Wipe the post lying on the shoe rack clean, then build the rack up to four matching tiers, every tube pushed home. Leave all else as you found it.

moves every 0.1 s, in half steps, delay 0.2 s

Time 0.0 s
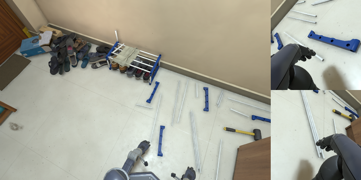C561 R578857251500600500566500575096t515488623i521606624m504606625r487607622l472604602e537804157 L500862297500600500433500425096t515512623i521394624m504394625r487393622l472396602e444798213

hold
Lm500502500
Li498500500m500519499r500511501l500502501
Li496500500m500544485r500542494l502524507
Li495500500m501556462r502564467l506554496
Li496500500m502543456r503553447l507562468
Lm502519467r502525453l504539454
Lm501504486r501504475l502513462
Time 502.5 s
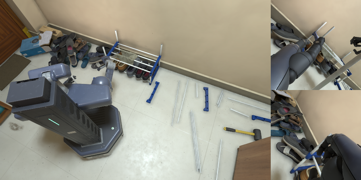C561 R407803489484594530456466583018t517523607i517570608m506543574r490541566l479539560e414803390 L323837452600502494494508401031t564403579i526362602m504354609r483361603l462383591e305800375

Lt493522513i490555527m500569513r502544521l502518513
Lt481536512i493579521m501595480r505588504l510562514
Lt469544501i497570507m502575457r507590466l516580484
Lt471538495i501543497m502536453r506558450l513561462
Lt480522493i501516496l509525460
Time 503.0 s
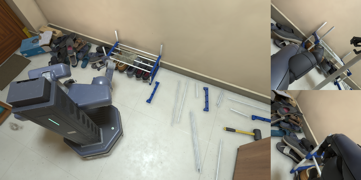C561 R407803489484594530456466583018t517523607i517570608m506543574r490541566l479539560e414803390 L323837452600502494494508401000t548424589i517423629m505439611r485424617l467418604e305800375

Lt490510496i500503499r501503488l504503481
Lt497502498i499500500r500501494l501500494
L501492502504500502500t498503498i500501500r500500496l501500498
L499478506506502505500i500503499
L500458513510504513500i500502499
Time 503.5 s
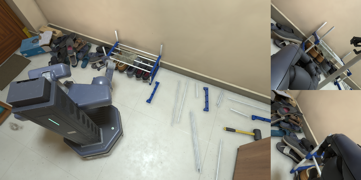C561 R407803489484594530456466583018t517523607i517570608m506543574r490541566l479539560e414803390 L323836452600502494494508401000t523454582i517450625m506456575r490460568l477461561e305800375

L502436519516506521500e500502483
L501422522521506524500
L500414523522506526500i500502500
L501412524522508526500
L501410524523508527500
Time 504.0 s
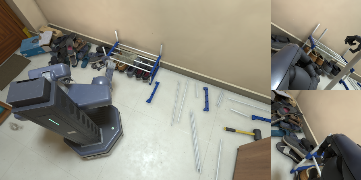C561 R407803489484594530456466583018t517523607i517570608m506543574r490541566l479539560e414803390 L323822456598520491487520403000t521456580i517452624m506456575r490460567l478462560e305801372

L501410524523508527500i500499500
L501410524523508527500
L503410520523508527500e467480523
L504412512523508527500i500501500
L503412498524506525500
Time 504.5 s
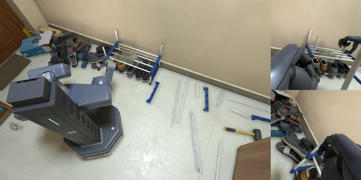C561 R407803489484594530456466583018t517523607i517570608m506543574r490541566l479539560e414803390 L323798463587548491472535411000t521456580i517453624m506456575r490460567l478462560e301798376

L504412479524506525500i500501500
L503412465523508527500i500499500
L505412456523508527500
L508412454522508526500e466478505
L507412452522508526500i500498501
